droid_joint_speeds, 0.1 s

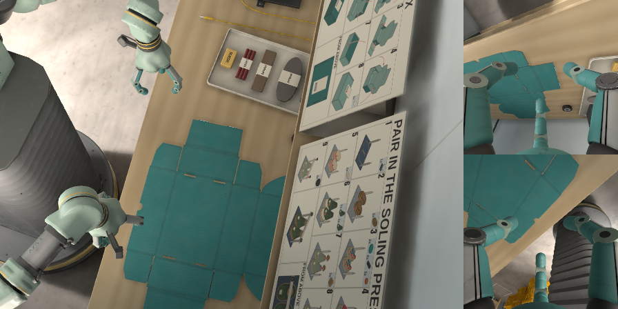R joints 97 41 -93 113 -116 91 28, 485 -135 184, 13 19 -97, -95 -27 -18, 74, tips 0 -45 147, 39 22 147, -39 22 147. L joints 63 53 -47 125 -144 130 125, 438 243 182, 17 -15 -97, -31 93 -20, 73, tips 0 44 146, 39 -22 146, -39 -22 146. Torso joints 339. Base. Camera 804 -390 1593, -8 34 -94, 94 33 4

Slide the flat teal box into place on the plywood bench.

[0.00, 0.00, 0.00, 0.00, 0.00, 0.00, 0.00, 0.48, 0.000, 0.000, 0.000, 0.000, 0.000, 0.000, 0.000, 0.000, 0.000, 0.01, 0.01, -0.02, 0.00, 0.02, -0.02, 0.02, 0.48, 0.000, 0.000, 0.000, 0.000, 0.000, 0.000, 0.000, 0.000, 0.000, 0.000, 0.000, 0.000, 0.00]
